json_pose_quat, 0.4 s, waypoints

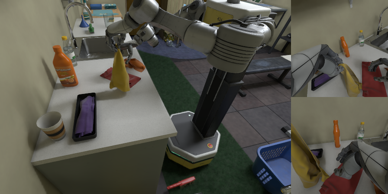R 624 -111 1054, 32 54 -78, 90 -44 6, 27, tips 15 29 134, 25 73 135, 7 73 135, -11 73 131. L 667 30 1212, 1 -31 -95, -97 22 -8, 0, tips 18 -47 133, 26 -60 136, 6 -57 134, -11 -54 132. Base. Camera 738 733 1505, -23 -72 -66, -96 28 3
{"right": {"position": [0.624, -0.111, 1.054], "rotation": [0.149, -0.795, -0.508, -0.295], "gripper": 0.027, "thumb": [0.015, 0.029, 0.134], "index": [0.025, 0.073, 0.135], "middle": [0.007, 0.073, 0.135], "ring": [-0.011, 0.073, 0.131]}, "left": {"position": [0.667, 0.030, 1.212], "rotation": [0.095, 0.612, -0.774, 0.128], "gripper": 0.000, "thumb": [0.018, -0.047, 0.133], "index": [0.026, -0.060, 0.136], "middle": [0.006, -0.057, 0.134], "ring": [-0.011, -0.054, 0.132]}, "base": [0.000, 0.000, 0.000]}

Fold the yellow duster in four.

{"right": {"position": [0.623, -0.087, 1.041], "rotation": [0.140, -0.827, -0.404, -0.364], "gripper": 0.028, "index": [0.025, 0.072, 0.135]}, "left": {"thumb": [0.019, -0.063, 0.126], "index": [0.023, -0.048, 0.131], "middle": [0.007, -0.054, 0.133]}}
